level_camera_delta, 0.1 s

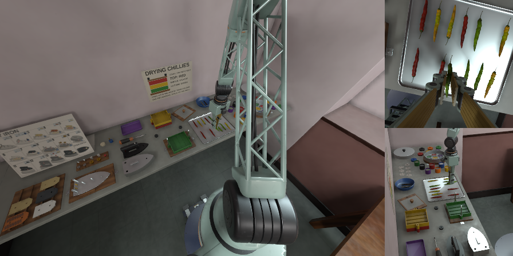R 184 760 694, 0 100 0, 84 0 54, 11. Base. Head -28 49. Camera 839, 0 75 66, 100 0 0

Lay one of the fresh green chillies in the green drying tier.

R465462485498501502499 E501499
